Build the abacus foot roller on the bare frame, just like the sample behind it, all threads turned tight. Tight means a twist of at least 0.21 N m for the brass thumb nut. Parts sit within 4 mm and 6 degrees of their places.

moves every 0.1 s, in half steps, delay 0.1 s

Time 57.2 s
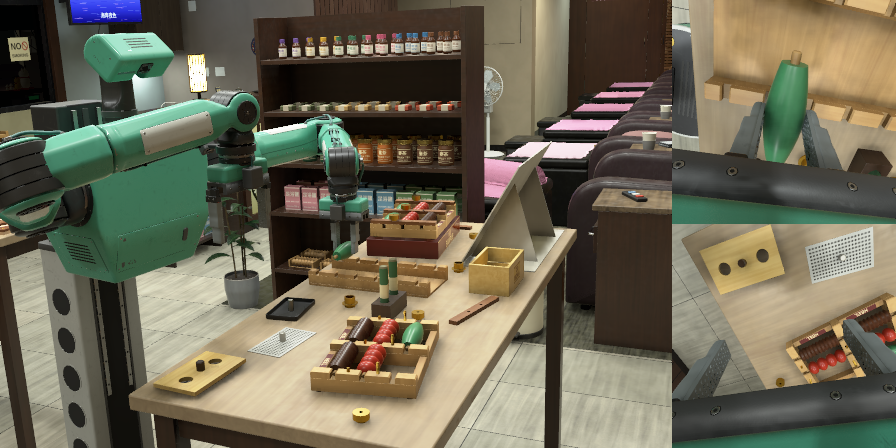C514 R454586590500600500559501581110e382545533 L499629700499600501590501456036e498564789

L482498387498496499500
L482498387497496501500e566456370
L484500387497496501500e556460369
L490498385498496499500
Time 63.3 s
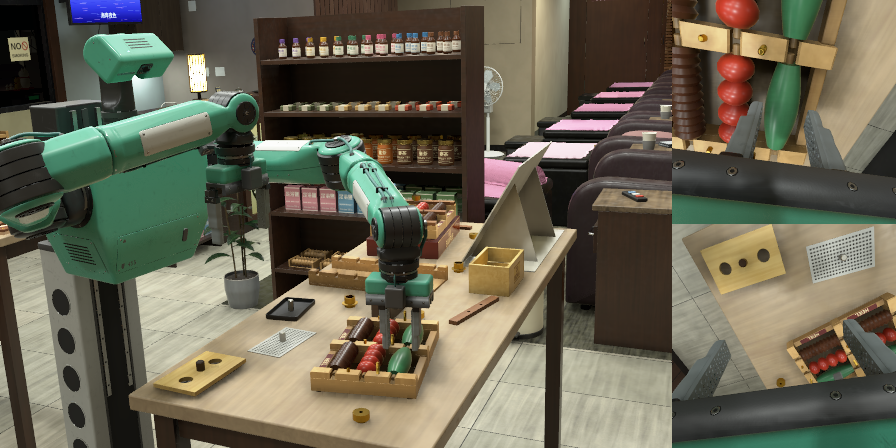C514 R454586589500600500559500581110e382545533 L525633577500600500595500468041e504563669

L551488594500512500500
L554496598500514500500e543492585
L552500597500514500500e536492581
L552498597500514500500e530494578
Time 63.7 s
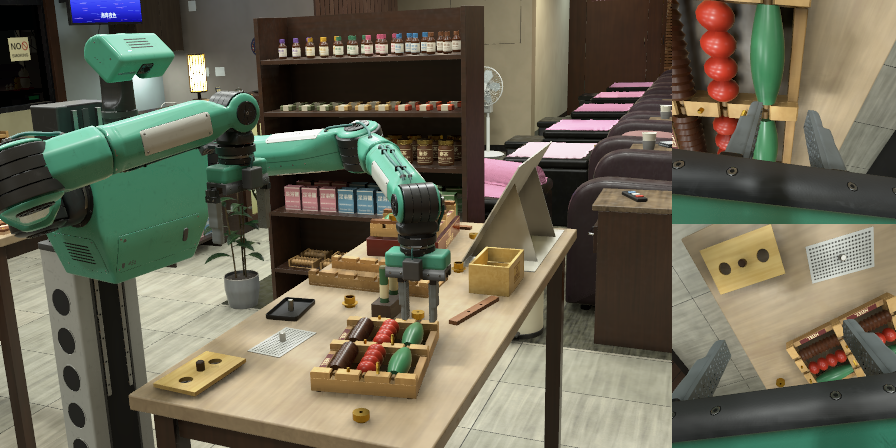C514 R454586589500600500559500581110e382545533 L536631596500600500591500459041e514560688

L552498597500514500500e527502581
L554498598500514500500e522502576
L554500598500514500500e518502576
L552498597500512500500
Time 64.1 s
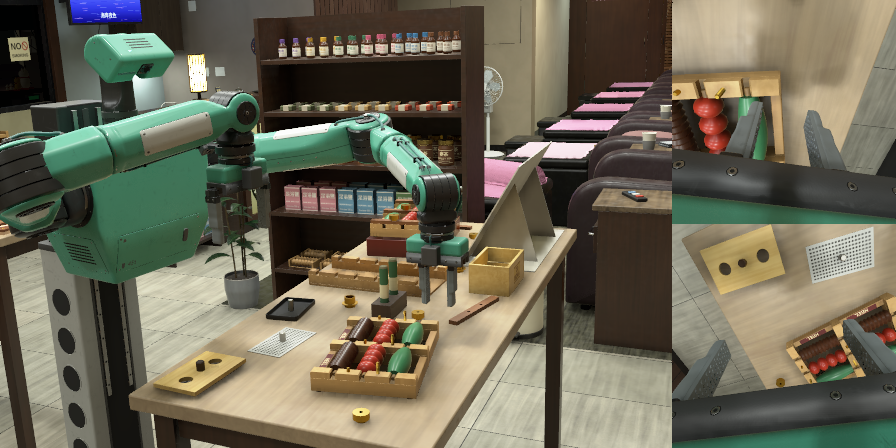C514 R454586590500600500559500581110e382545533 L547631617500600500587500450041e519559706

L550498596500512500500
L550500596500514500500
L549514590503514499500e503508557
L543538580503514499500
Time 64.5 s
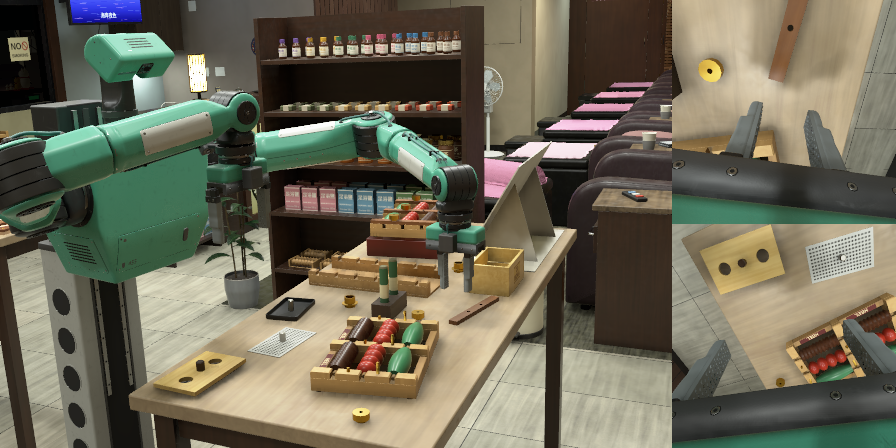C514 R454586590500600500559500581110e382545533 L558631637500600499581500442041e521561723

L529552555500512500500
L515556531500508500500
L503540511500506500500
L499516502
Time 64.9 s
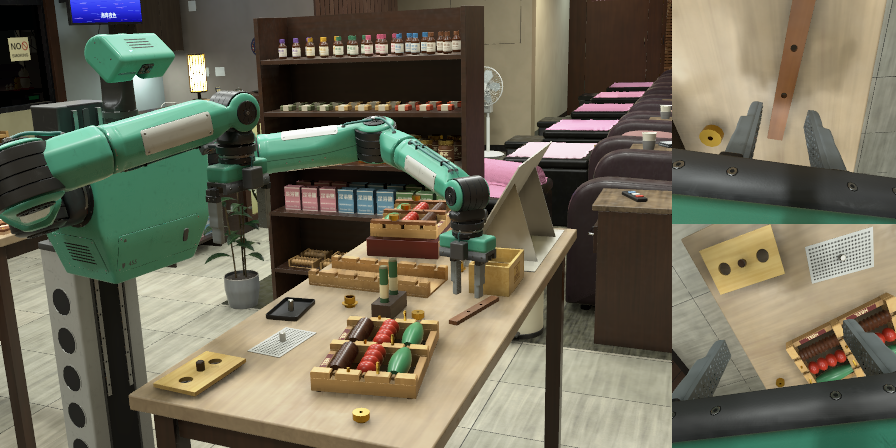C514 R454586590500600500559500581110e382545533 L564642647499600500576500436041e522566727

L498500499
hold
hold
hold
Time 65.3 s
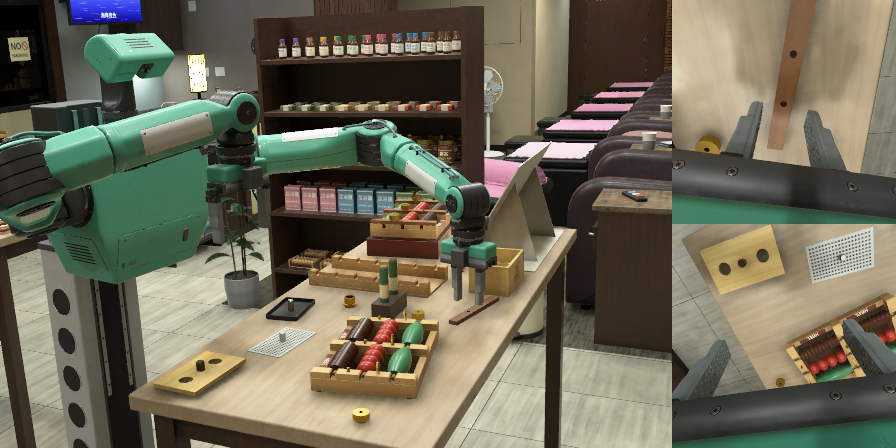C514 R454586590500600500559500581110e382545533 L564643647499600500576500435041e522567727

hold
L496498498
hold
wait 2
L499512502501498498493
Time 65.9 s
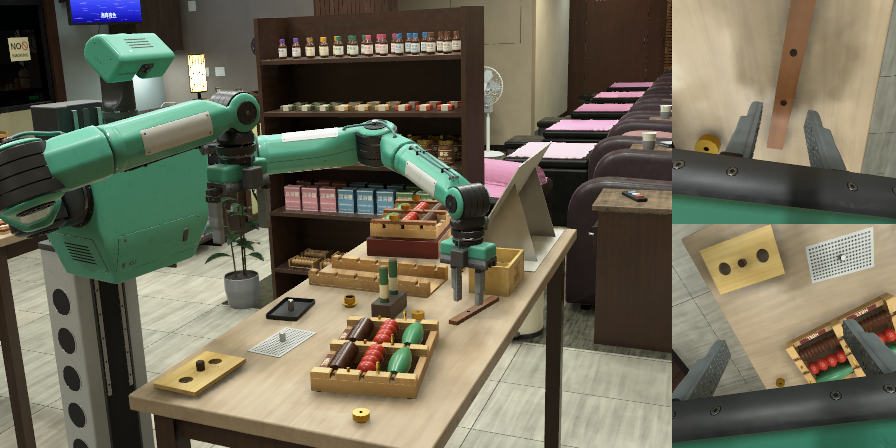C514 R454586590500600500559500581110e382545533 L564643647499600500576500435041e522567727

L500526504
L498532504e500514491
L499528502e500508488
L497516501e499508493
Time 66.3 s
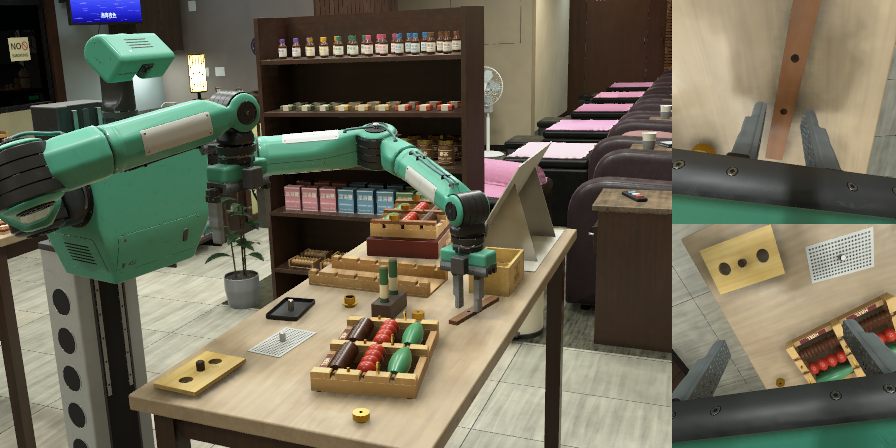C514 R454586590500600500559500581110e382545533 L564649647500600500577500436034e522569726

hold
hold
L497500501
L498498499500500500466
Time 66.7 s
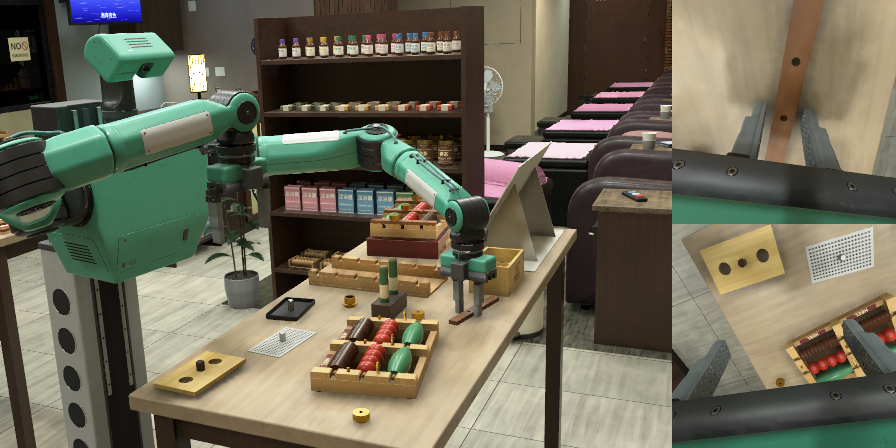C514 R454586590500600500559500581110e382545533 L564651647500600500576500436034e522569726

hold
hold
hold
L497494501
L497476501500496500500
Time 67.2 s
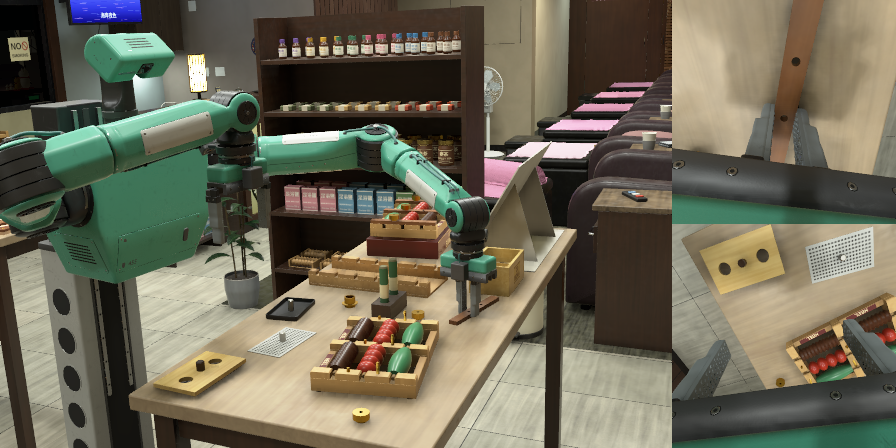C514 R454586590500600500559500581110e382545533 L564651647500600500576500436019e522569726

L496452498500488500500
L491426488498470499500
L480412473500454500500e496456482
L465426447500448500500
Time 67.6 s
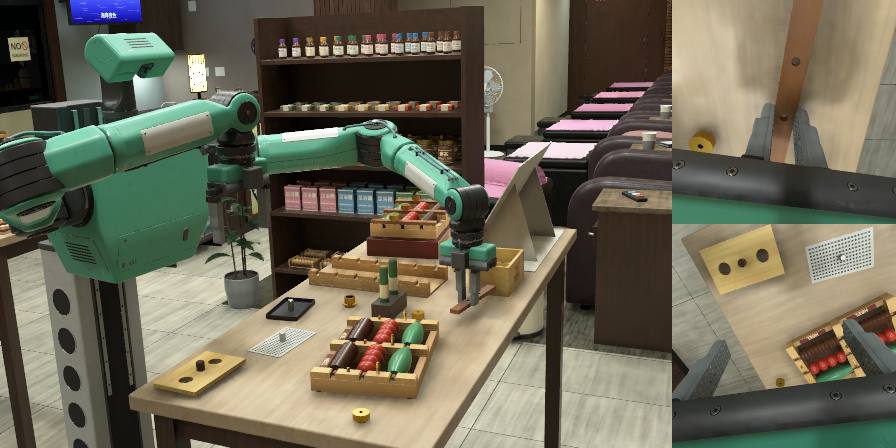C514 R454586590500600500559500581110e382545533 L563640645500600499586499448019e521563726

L451450423500446500500
L444476410500444500500
L443490408500444500500e491490420
L441498408500444500500e488492414
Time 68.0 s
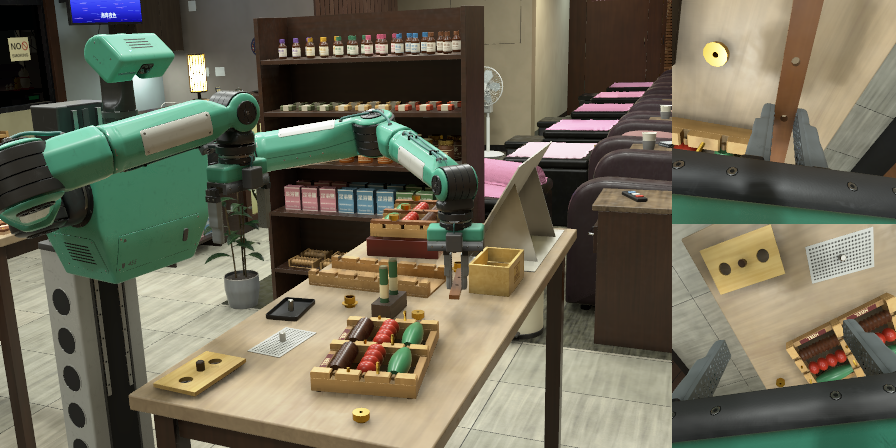C514 R454586590500600500559500581110e382545533 L553631629500600500599500486019e520558713

L441498408500444500500e483496413
L442498409500444500500e481504414
L443498408497444501500e477502412
L442500407497444501500e472504410
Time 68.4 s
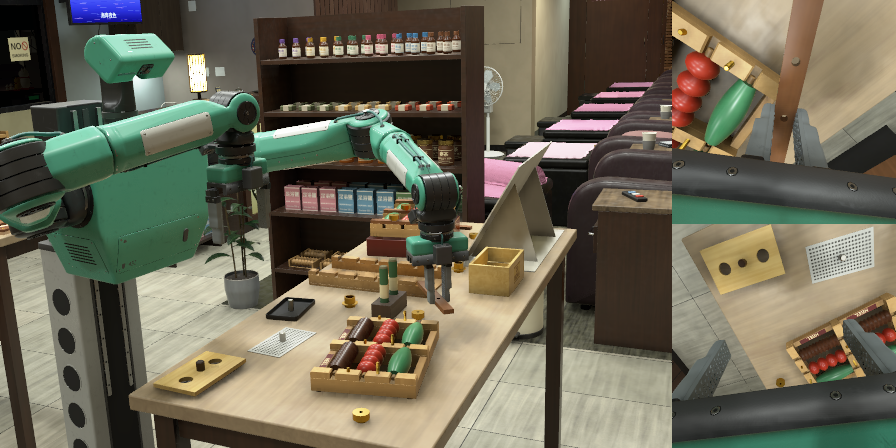C514 R454586589500600500559500581110e382545533 L541631610501600501596499527019e516557695

L441498408500444500500e465504410
L441498408500444500500e460510410
L442498409500444500500e454512409
L444498410500444500500e447516405
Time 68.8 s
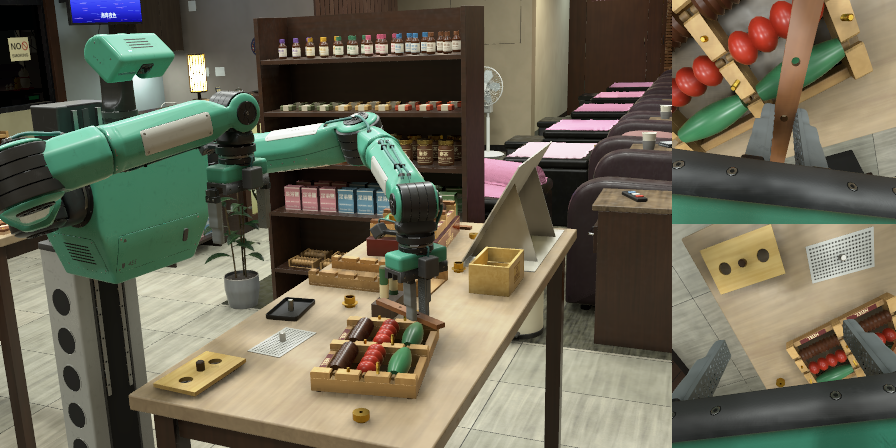C514 R454586589500600500559500581110e382545533 L529631589500600501577499563019e508558676

L443498412498444499500e443518408
L443500412498446499500e435522410
L445502418498448499500e431528410
L456508435500456500500e434532425
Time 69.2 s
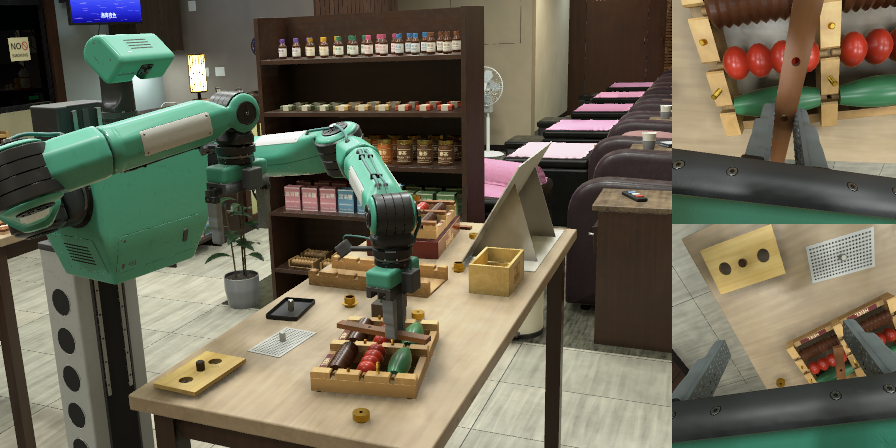C514 R454586589500600500559500581110e382545533 L518631570500600501546499589019e495562657

L469512456500468500500
L486508479498484499500
hold
L500498504
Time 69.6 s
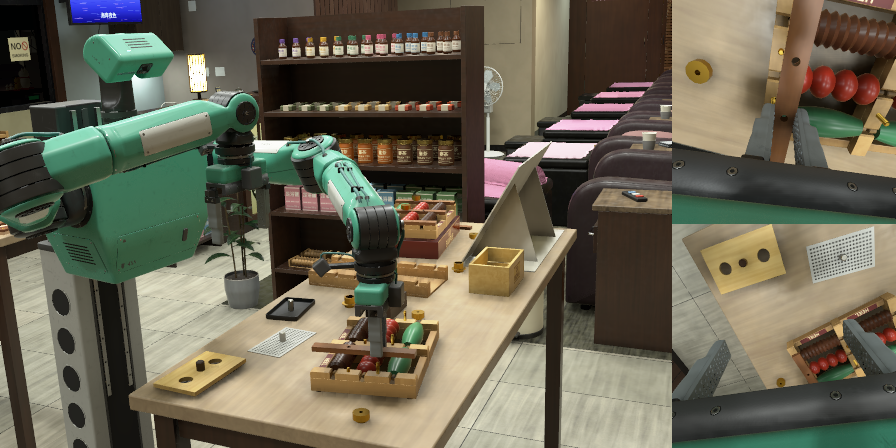C514 R454586589500600500559500581110e382545533 L512633561501600501528499596019e488565650

L500498504499500502500
L498498504
hold
L497498501
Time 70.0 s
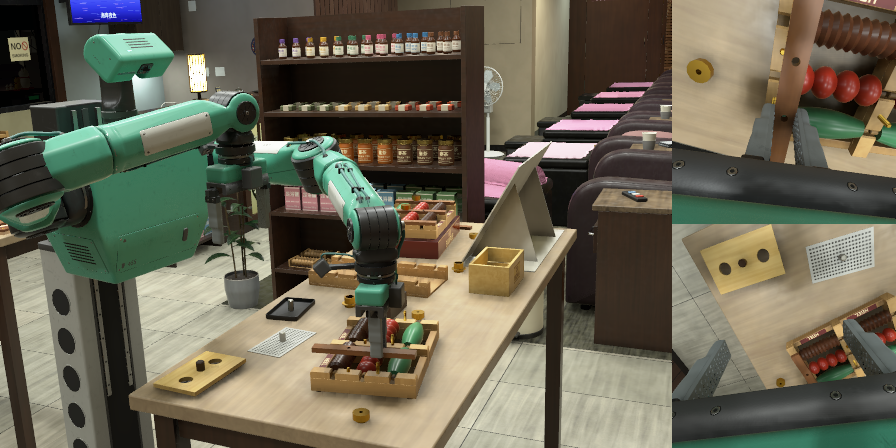C514 R454586589500600500559500581110e382545533 L512633561500600501528499596019e488565650

L497500496
L495502493
L495502493
L496502495
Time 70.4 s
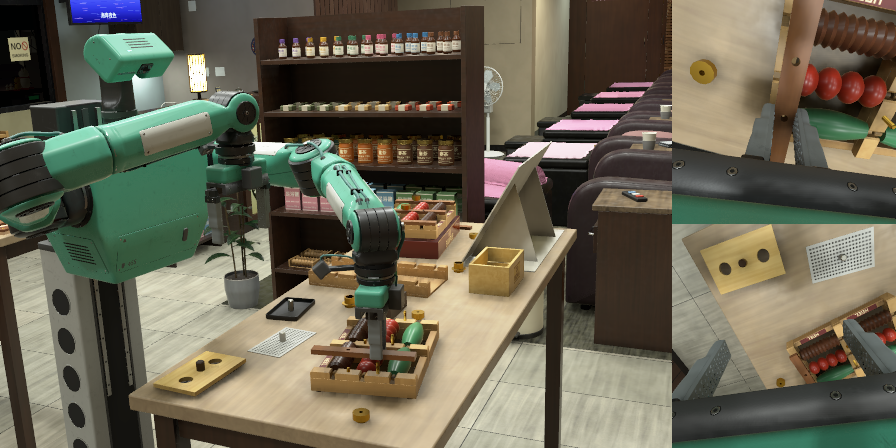C514 R454586589500600500559500581110e382545533 L512634559500600501528499596019e486567648

L498506499
L498508504
L498510504
L500510504
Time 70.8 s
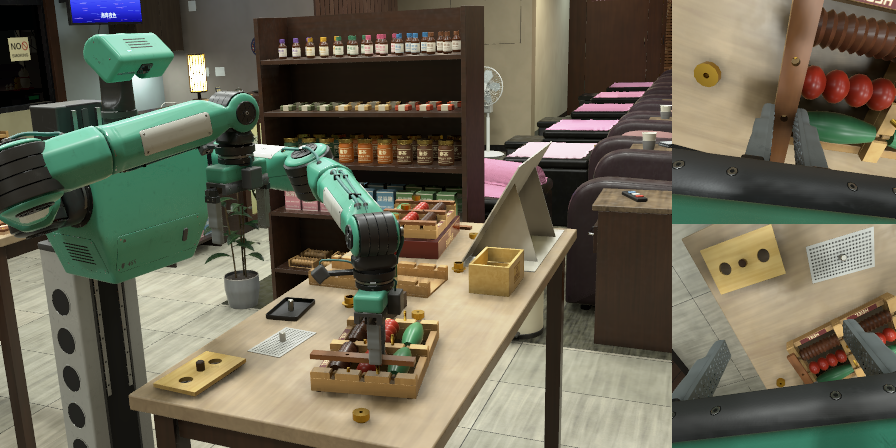C514 R454586589500600500559500581110e382545533 L512635558500600501528499596019e485569647

L498510504
L498508504
L497508505
L497508505
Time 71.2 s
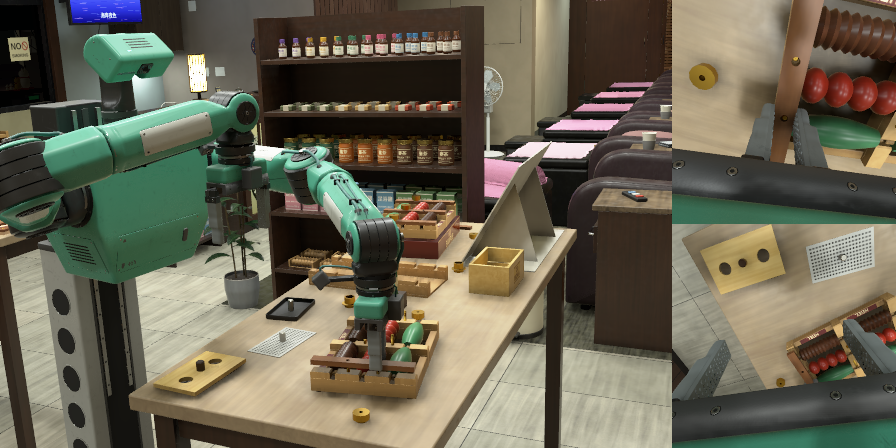C514 R454586589500600500559500581110e382545533 L512638558500600501528499596019e485570647

L500510504
L500510504
L498508504
hold
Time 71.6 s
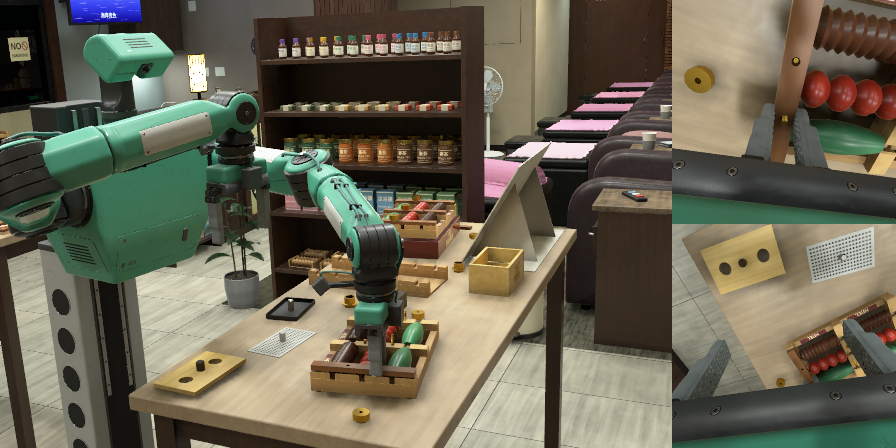C514 R454586589500600500559500581110e382545533 L512641558500600501528499596019e484572647

hold
L498500504498500499515
hold
hold
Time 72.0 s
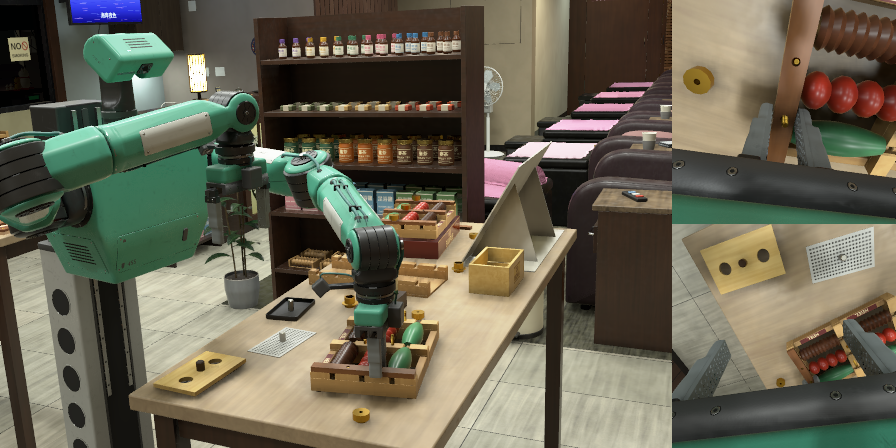C514 R454586589500600500559500581110e382545533 L511641558500600500528500596034e485572647

L499482506
L499462506
L497446505
L498442504
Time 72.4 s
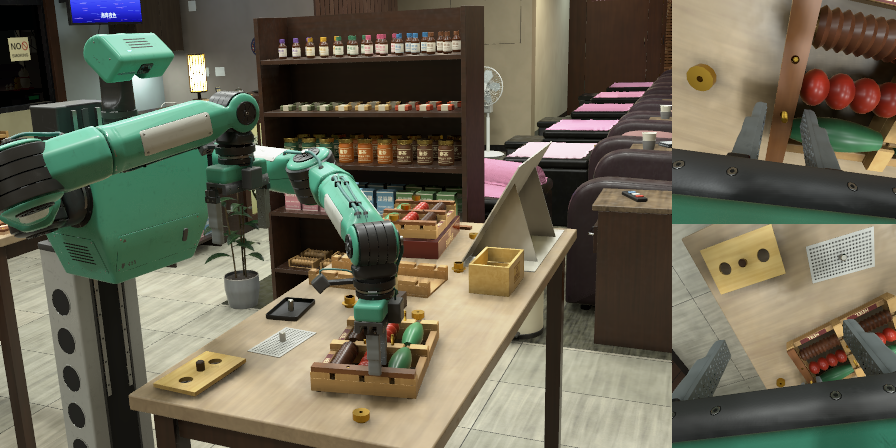C514 R454586589500600500559500581110e382545533 L512636558500600500528500596034e486568648

L500456504
L500478504
hold
hold
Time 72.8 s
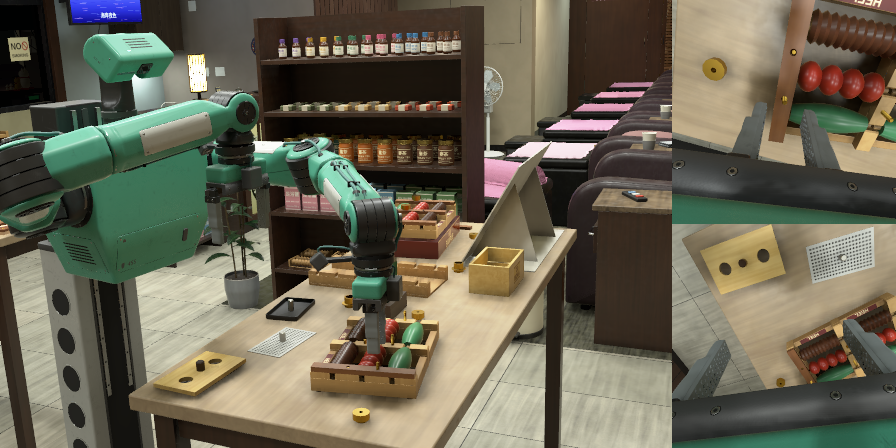C514 R454586589500600500559500581110e382545533 L512629558500600500528500596034e486565648

hold
hold
Le490500493
L498498508
L500498509500500500500
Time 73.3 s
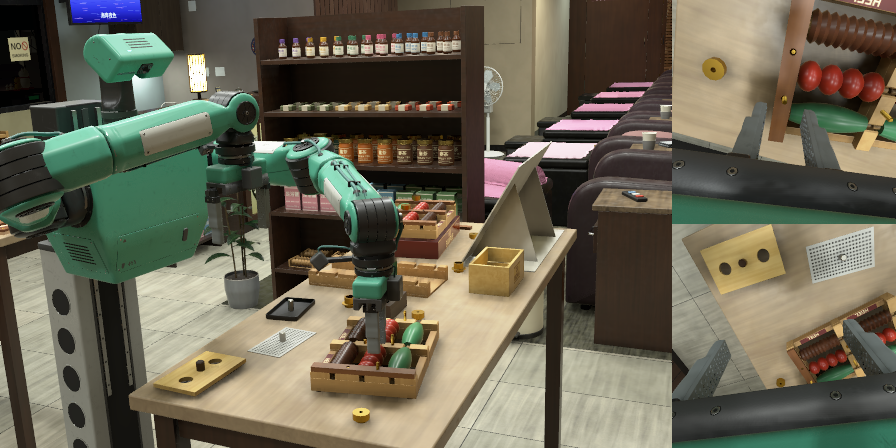C514 R454586589500600500559500581110e382545533 L512629559501600500528500596034e486564648

hold
hold
hold
hold
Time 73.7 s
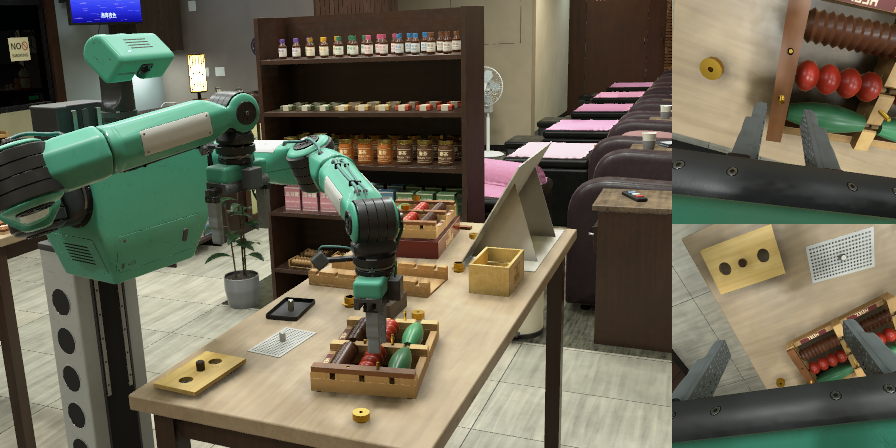C514 R454586589500600500559500581110e382545533 L512629559500600500528500596034e486564648

B501509500
B501523500
B502535499
B502538500
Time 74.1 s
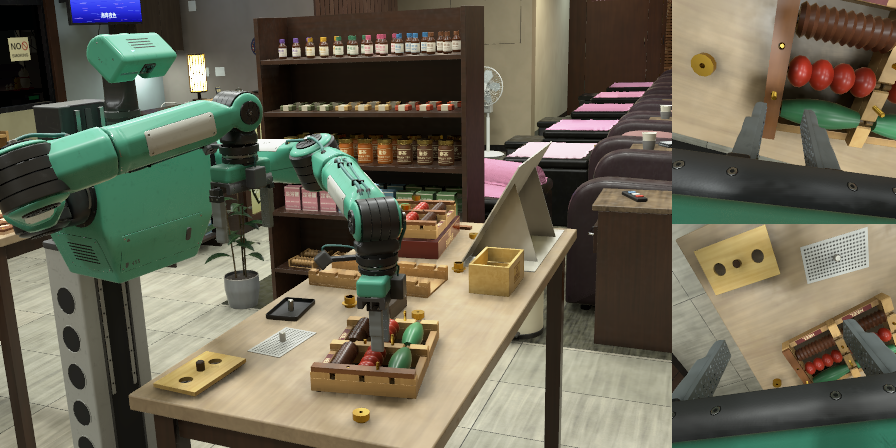C514 R459586595500600500559500581110e388545540 L516630565500600501528499596034e492564655

B502530500
hold
hold
hold
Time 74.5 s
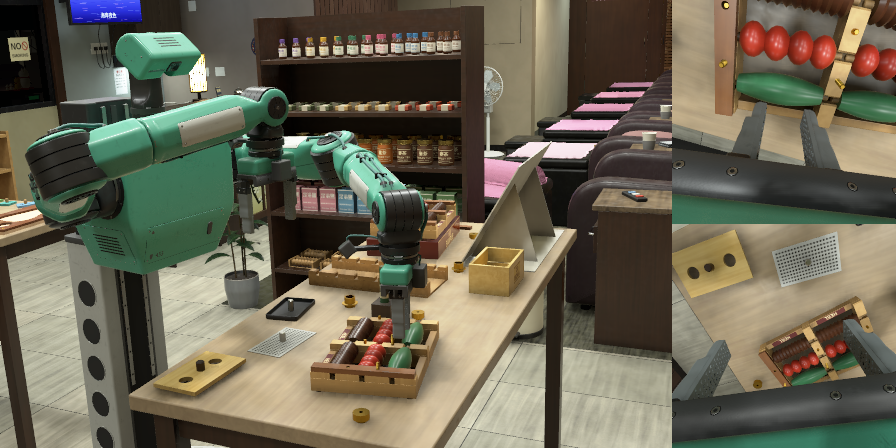C514 R465586602500600499559501581110e392545546 L522629572500600500528500596034e496564661

hold
hold
hold
hold
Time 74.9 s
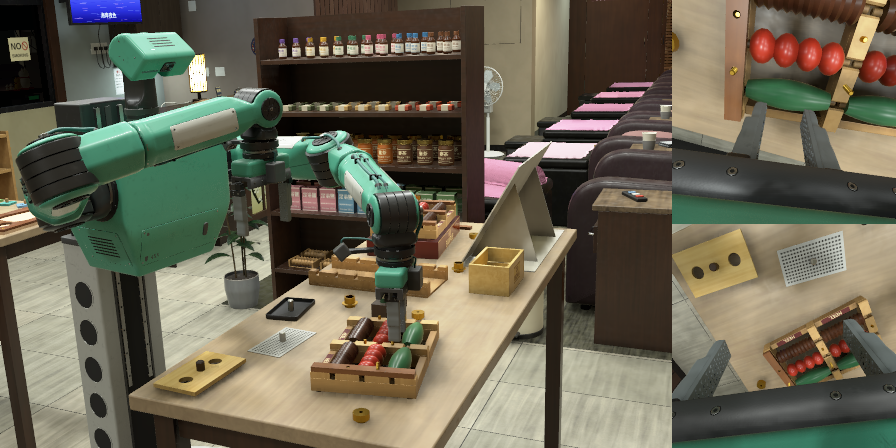C514 R464586602500600500559500581110e392545546 L522629571500600500528500596034e496564661

hold
hold
hold
L499494506500500500516
